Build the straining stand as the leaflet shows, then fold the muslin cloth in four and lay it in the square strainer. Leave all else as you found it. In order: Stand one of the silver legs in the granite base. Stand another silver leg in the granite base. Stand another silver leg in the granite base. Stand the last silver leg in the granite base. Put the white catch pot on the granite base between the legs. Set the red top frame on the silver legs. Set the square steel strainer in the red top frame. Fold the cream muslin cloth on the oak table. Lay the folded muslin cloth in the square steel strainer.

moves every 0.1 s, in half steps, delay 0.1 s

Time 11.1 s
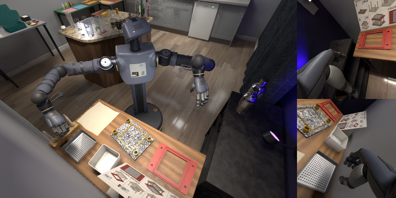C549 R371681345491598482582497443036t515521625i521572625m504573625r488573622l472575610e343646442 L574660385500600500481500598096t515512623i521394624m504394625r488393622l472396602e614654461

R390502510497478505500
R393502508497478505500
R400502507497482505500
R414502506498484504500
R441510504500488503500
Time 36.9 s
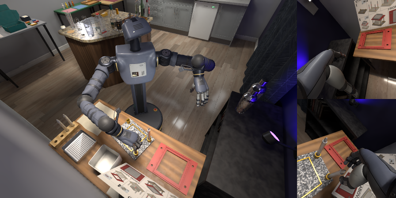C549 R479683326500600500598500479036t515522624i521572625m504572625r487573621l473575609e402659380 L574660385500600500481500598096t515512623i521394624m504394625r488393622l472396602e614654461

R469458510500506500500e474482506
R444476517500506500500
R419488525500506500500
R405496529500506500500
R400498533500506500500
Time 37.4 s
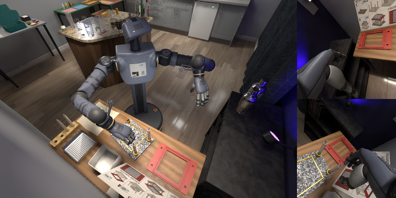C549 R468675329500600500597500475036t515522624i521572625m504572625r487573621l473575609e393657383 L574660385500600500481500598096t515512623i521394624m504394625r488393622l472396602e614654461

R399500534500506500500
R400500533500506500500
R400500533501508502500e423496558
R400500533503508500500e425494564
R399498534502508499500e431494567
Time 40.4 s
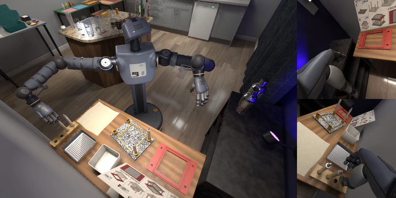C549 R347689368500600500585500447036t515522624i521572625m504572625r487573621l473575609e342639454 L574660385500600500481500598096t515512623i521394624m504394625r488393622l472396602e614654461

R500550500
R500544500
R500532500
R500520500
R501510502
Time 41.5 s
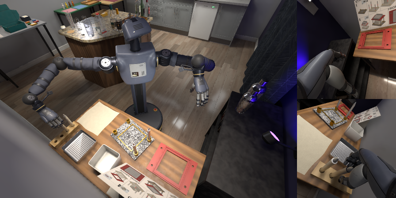C549 R347700369500600500585500447031t515523624i521570625m504570625r487570621l472573609e342640453 L574660385500600500481500598096t515512623i521394624m504394625r488393622l472396602e614654461

Rt500504500i500495500m500495500r500495500l500495500
Ri500495500m500495500r500495500l500495500
Rt500503500i500495500m500495500r500495500l500495500
Rt500504500i500495500m500495500r500495500l500495500
Rt500504500i500495500m500495500r500495500l500494500
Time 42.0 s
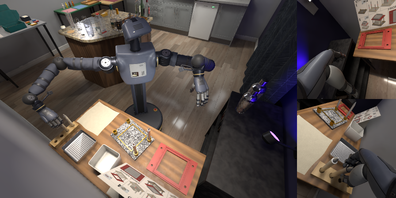C549 R347700369500600500585500447017t515529624i521561625m504561626r487562621l472565609e342639453 L574660385500600500481500598096t515512623i521394624m504394625r488393622l472396602e614654461

Rt500504500i500495500m500494500r500495500l500494500
Rt500504500i500495500m500494500r500495500l500494500
Rt500502499i500499499m501499499r500494500l500494500
Rt501507498i500498499m501499499
Rt501510497i500497498m501499498
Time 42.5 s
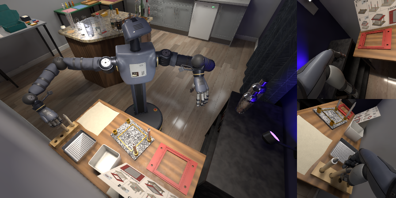C549 R347700369500600500585500447012t515531624i521558625m504557626r487554622l472556610e342639453 L574660385500600500481500598096t515512623i521394624m504394625r488393622l472396602e614654461

hold
Ri499495498m500496498r500499500
Rt500506499i499495499m500496499
R500490500t500505499i500496499
R500476500m500497499
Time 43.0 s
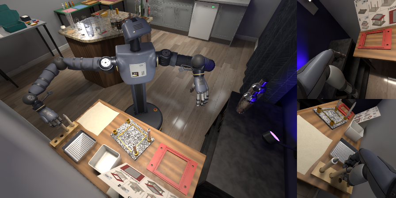C549 R347700369500600500585500447011t515532624i521558625m504558626r487552622l472555609e342640453 L574660385500600500481500598096t515512623i521394624m504394625r488393622l472396602e614654461

R502458499i500497499
R506440501
R519436505500498500500
R542446507500496500500t500507498i499496499
R564454509500494500500t501508498
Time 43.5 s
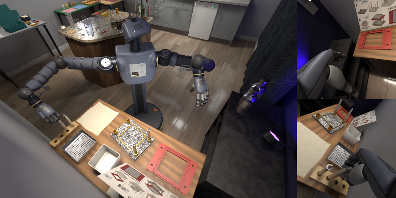C549 R351686369500600500586500448011t515532624i521558625m504558626r487552622l472555609e342638456 L574660385500600500481500598096t515512623i521394624m504394625r488393622l472396602e614654461

R583454512500492500500
R592452515500492500500
R595452518500492500500t500508498i500495498m500496498
R596456517502490499500
R598464515500490497500e498512488
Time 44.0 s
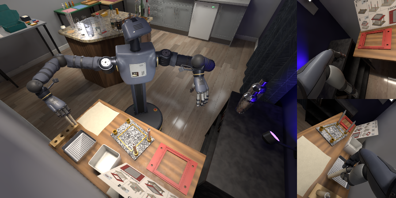C549 R372675373499600500589501454011t515532624i521558625m504558626r487552622l472555609e342636458 L574660385500600500481500598096t515512623i521394624m504394625r487393622l472396602e614654461

R601476516499492498500
R604486516500492500500
R605494518502490499500
R605498518502490499500
R605500518499492498500
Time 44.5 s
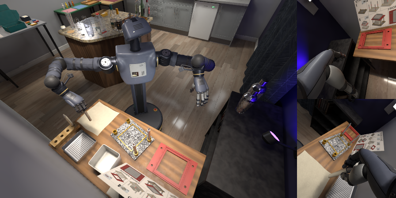C549 R399670377499600501592501462011t515532624i521558625m504558625r487552622l472555609e342639453 L574660385500600500481500598096t515512623i521394624m504394625r488393622l472396602e614654461

R606500516499492498500
R605502518500492500500
R604508516502490499500
R604516516500490497500
R602522517499492498500e537544413
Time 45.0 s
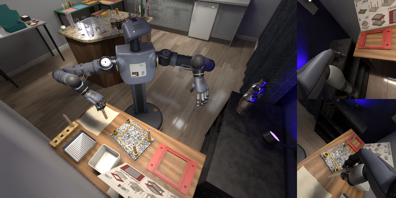C549 R427672381499600501595501470011t515532624i521558625m504558625r487552622l472555609e345649434 L574660385500600500480500598096t515512623i521394624m504394625r488393622l472396602e614654461

R601528516500492500500e546536414 Le504496505
R601532516500492500500e551538414
R594532516499492498500
R585530516499492498500
R564528512500494500500
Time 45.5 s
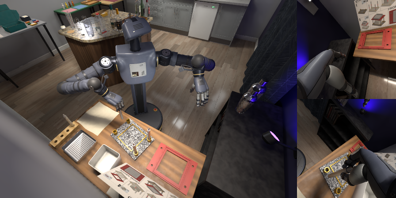C549 R453680386499600500597501477011t515532624i521558625m504558625r487552622l472555609e358660411 L574660385500600500480500598096t515512623i521394624m504394625r487393622l472396602e614654461

R539530507500496500500
R515530503
R504526502
R498518501
hold
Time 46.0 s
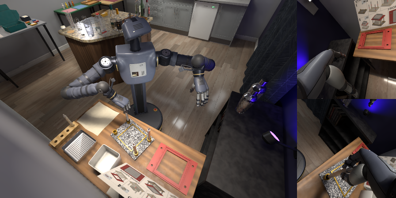C549 R461687387499600500598501479011t515532624i521558625m504558625r487552622l472555609e364666405 L574660385500600500481500598096t515512623i521394624m504394625r488393622l472396602e614654461

hold
hold
R500498500
hold
R497504505
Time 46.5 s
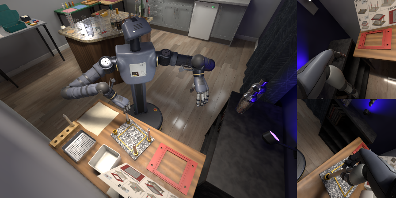C549 R461688387499600500598501479011t515532624i521558625m504558625r487552622l472555609e364666405 L574660385500600500481500598096t515512623i521394624m504394625r488393622l472396602e614654461

R495508509
R495512507
R497514503
hold
hold
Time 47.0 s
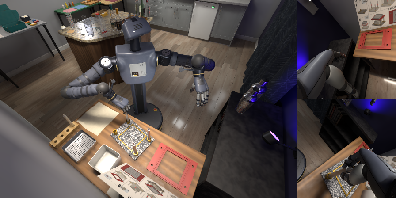C549 R460691388499600500598501479011t515532624i521558625m504558625r487552622l472555609e363667407 L574660385500600500481500598096t515512623i521394624m504394625r488393622l472396602e614654461

R500500500
hold
hold
R503512500
R503526500
R503530500
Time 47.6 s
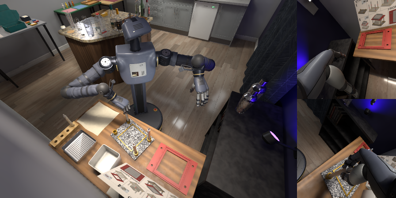C549 R460692388499600500598501479011t515532624i521558625m504558625r487552622l472555609e363667407 L574660385500600500481500598096t515512623i521394624m504394625r488393622l472396602e614654461

R500524500
R500514500
hold
hold
hold
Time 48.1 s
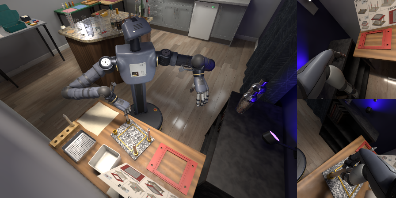C549 R460697388499600500598501479011t515532624i521558625m503558626r487552622l472555609e362669409 L574660385500600500481500598096t515512623i521394624m504394625r488393622l472396602e614654461

Rt500504499i500498500m500498500
Rt500499500i500499500m500499500
Rt500498500i500501500m500501500r500502500l500502500
R500500500t500497500i500503500m500503500r500503500l500503500
Rt500497500i500505500m500505500r500505500l500505500
Rt500493500i500509500m500510500r500511500l500509500
Rt500492500i500511500m500512500r500515500l500512500
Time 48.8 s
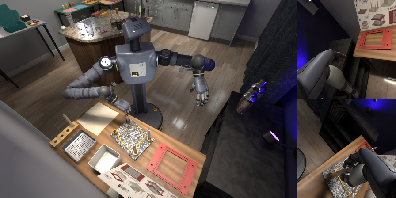C549 R460697388499600500598501479019t515528624i521562626m503562626r487556621l472559609e362669409 L574660385500600500481500598096t515512623i521394624m504394625r488393622l472396602e614654461

Rt500494500l500514500
Rr500509500l501510500
Rm501501499r500505500
hold
hold
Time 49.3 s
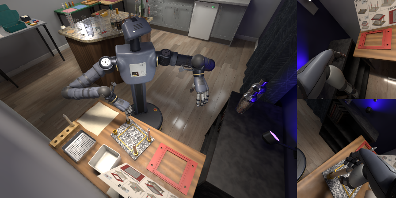C549 R460697388499600500598501479036t515521624i521572626m504572625r487573622l473574610e362669409 L574660385500600500481500598096t515512623i521394624m504394625r488393622l472396602e614654461

R500492500
R500476500
R500456500
R500436500
R500428500
R500428500500502500500
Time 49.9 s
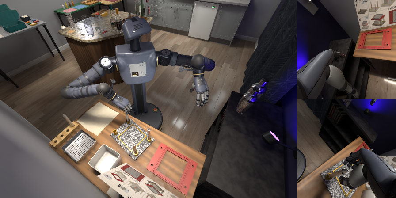C549 R460689388499600500598500479036t515521624i521572626m504572625r487573622l473574610e363667406 L574660385500600500481500598096t515512623i521394624m504394625r487393622l472396602e614654461

R487442500500504500500
R465458498500506500500
R439476495500506500500
R414488493500508500500
R398496493502508499500
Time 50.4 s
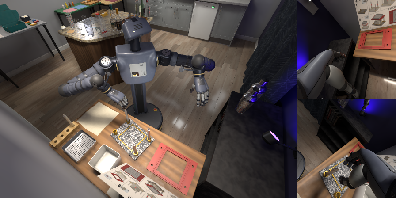C549 R451675387500600500597500475036t515521624i521572626m504572625r487573622l473574610e356659413 L574660385500600500481500598096t515512623i521394624m504394625r488393622l472396602e614654461

R393500492502508499500
R393502492500510500500
R394502491500510500500
R394504491501510502500e475432611
R392506491501510502500e487446598
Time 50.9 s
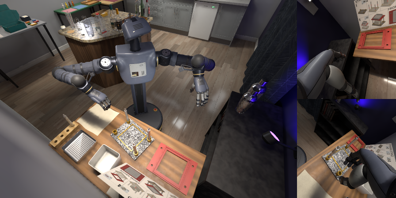C549 R426675385501600500595499468036t515521624i521572626m504572625r487573622l473574610e344646440 L574660385500600500481500598096t515512623i521394624m504394625r488393622l472396602e614654461

R392510491498508501500e495454589
R392510491498508501500
R393512492500510500500
R394510491500510500500
R394512491501508502500
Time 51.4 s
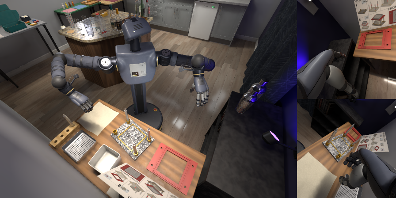C549 R394677383501600500591499458036t515521624i521572626m504572625r487573622l473574610e343633464 L574660385500600500481500598096t515512623i521394624m504394625r488393622l472396602e614654461

R394512491501508502500
R394510491500510500500
R393510492498510501500
R398510493500508503500
R410510494501508502500
